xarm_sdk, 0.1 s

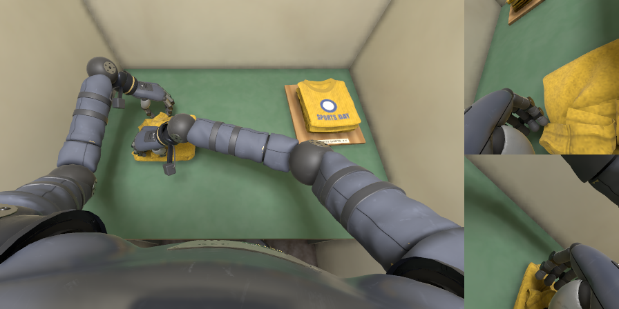R 384 304 822, 12 18 -98, -8 98 17, 40, tips 15 19 125, 21 75 126, 4 74 125, -13 75 122, -28 77 110. L 546 327 823, -4 6 -100, -47 88 7, 40, tips 15 -20 124, 21 -74 125, 4 -74 125, -12 -75 122, -28 -77 110. Base. Head 7 63. Camera 113 8 1425, 45 6 -89, 13 -99 0
right.set_servo_cartesian([383.7, 304.5, 822.3, 169.8, 7.8, -176.5])
right.set_gripper_position(356)
right.move_thumb(14.8, 19.4, 124.6)
right.move_index(21.3, 74.8, 125.6)
right.move_middle(3.9, 74.5, 125.1)
right.move_ring(-12.8, 75.4, 121.9)
right.move_little(-27.6, 77.3, 109.5)
left.set_servo_cartesian([546.1, 327.4, 822.8, 175.9, -0.2, -152.0])
left.set_gripper_position(350)
left.move_thumb(15.1, -19.6, 124.4)
left.move_index(21.2, -73.9, 125.5)
left.move_middle(4.1, -74.2, 125.2)
left.move_ring(-12.5, -74.9, 121.8)
left.move_little(-27.5, -76.7, 109.5)
base.move(0.0, 0.0, 0.0)
head.move(7.5, 63.2)

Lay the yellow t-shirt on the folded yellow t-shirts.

right.set_servo_cartesian([383.6, 306.7, 836.1, 169.8, 7.8, -176.5])
right.set_gripper_position(394)
right.move_thumb(14.8, 16.4, 124.6)
right.move_index(21.3, 76.8, 125.6)
right.move_middle(3.9, 77.4, 125.1)
right.move_ring(-12.8, 77.4, 121.9)
right.move_little(-27.6, 80.3, 109.5)
left.set_servo_cartesian([546.0, 329.6, 836.6, 176.0, -0.2, -152.0])
left.set_gripper_position(389)
left.move_thumb(15.1, -16.6, 124.4)
left.move_index(21.2, -76.9, 125.5)
left.move_middle(4.1, -77.2, 125.2)
left.move_ring(-12.5, -77.9, 121.8)
left.move_little(-27.5, -79.8, 109.5)
